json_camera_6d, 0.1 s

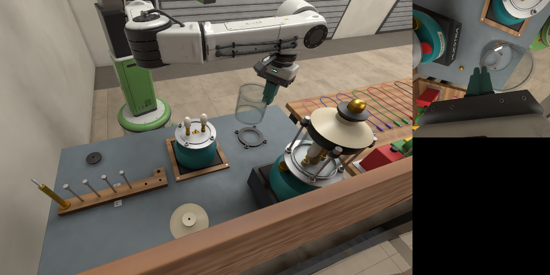R 197 -123 608, -4 67 74, -75 -51 42, 4. Base. Camera 637, 4 -67 -75
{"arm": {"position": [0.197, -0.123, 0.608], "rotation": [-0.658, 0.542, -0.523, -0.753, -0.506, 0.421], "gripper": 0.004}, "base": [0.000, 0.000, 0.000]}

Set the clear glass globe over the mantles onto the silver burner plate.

{"arm": {"position": [0.142, -0.133, 0.573], "rotation": [-0.659, 0.542, -0.522, -0.751, -0.513, 0.416], "gripper": 0.004}, "base": [0.000, 0.000, 0.000]}
